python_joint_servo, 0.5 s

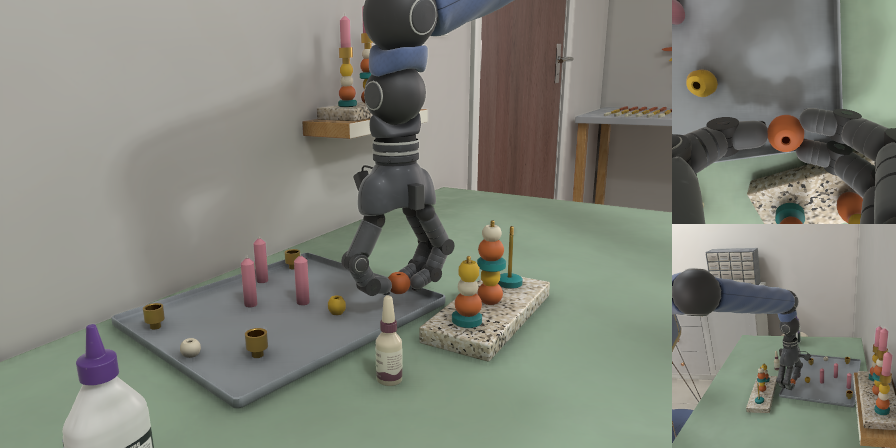R joints 112 49 -124 111 -69 7 -86, 704 -334 33, -1 0 -100, -57 -82 0, 25, tips 0 -25 159, 15 23 160, -15 22 160. Torso joints 473. Base. Camera 461 391 343, 40 -87 -27, -91 -41 -4
arm.servo_j([1.950, 0.855, -2.165, 1.945, -1.205, 0.120, -1.497])
arm.gripper.move(0.025)
arm.move_thumb(0.000, -0.025, 0.159)
arm.move_index(0.015, 0.023, 0.160)
arm.move_middle(-0.015, 0.022, 0.160)
torso.move(0.473)
base.move(0.000, 0.000, 0.000)

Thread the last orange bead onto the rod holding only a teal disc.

arm.servo_j([2.101, 0.995, -2.148, 2.093, -1.331, 0.185, -1.323])
arm.gripper.move(0.022)
arm.move_thumb(0.000, -0.024, 0.158)
arm.move_index(0.015, 0.019, 0.159)
arm.move_middle(-0.015, 0.021, 0.160)
torso.move(0.474)
